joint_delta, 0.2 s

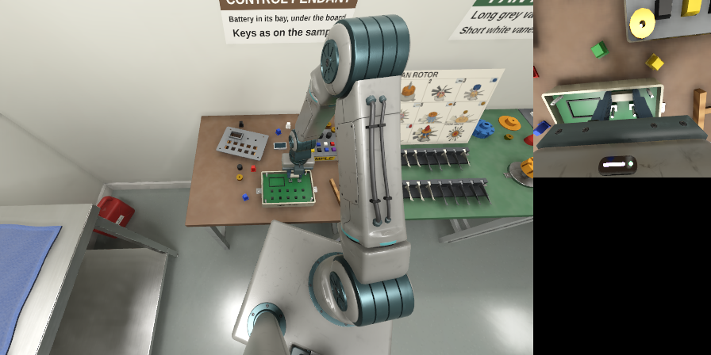R joints -30 44 1 123 -4 13 13, 413 206 37, 0 0 -100, 36 -93 0, 35. Torso joints 572. Base. Camera -16 172 785, 45 16 -88, 33 -94 0

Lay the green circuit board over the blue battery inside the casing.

R500500500500500500500515 B500500500
